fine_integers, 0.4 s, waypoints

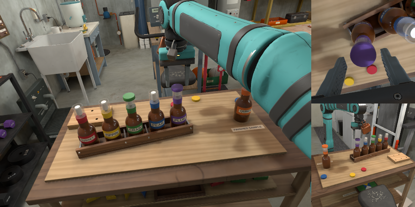R 570 248 229, 0 0 -100, -17 99 0, 55. Camera -32 201 553, 81 18 -56, 15 -98 -8
56973,24771,22855,2602,-31272,-34,5476

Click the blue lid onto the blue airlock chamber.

60631,19829,24539,3178,-31270,20,5876
